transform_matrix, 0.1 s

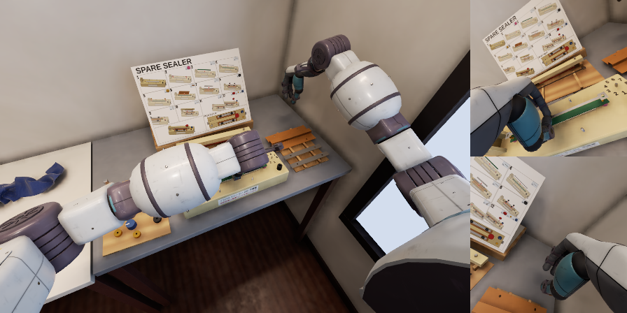R 762 -553 998, 0 0 -100, 99 -11 0, 21, tips 21 37 154, 33 79 154, 9 79 155. L 567 -201 909, -1 0 -100, -99 -13 1, 0, tips 24 -48 133, 28 -65 136, 9 -55 82. Base. Head -24 48. Camera 153 -32 1497, 61 -27 -75, -41 -91 0
right matrix: 0.106 0.994 0.004 0.762 0.994 -0.106 -0.001 -0.553 0.000 0.004 -1.000 0.998; gripper: 0.021; thumb: 0.021 0.037 0.154; index: 0.033 0.079 0.154; middle: 0.009 0.079 0.155
left matrix: 0.130 -0.991 -0.006 0.567 -0.991 -0.130 -0.002 -0.201 0.001 0.006 -1.000 0.909; gripper: 0.000; thumb: 0.024 -0.048 0.133; index: 0.028 -0.065 0.136; middle: 0.009 -0.055 0.082
base: 0.000 0.000 0.000
head: -0.419 0.846

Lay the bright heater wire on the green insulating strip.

right index: 0.033 0.078 0.154
left matrix: 0.147 -0.989 -0.018 0.567 -0.989 -0.148 0.013 -0.201 -0.015 0.016 -1.000 0.906; thumb: 0.025 -0.052 0.131; index: 0.028 -0.063 0.134; middle: 0.009 -0.055 0.083
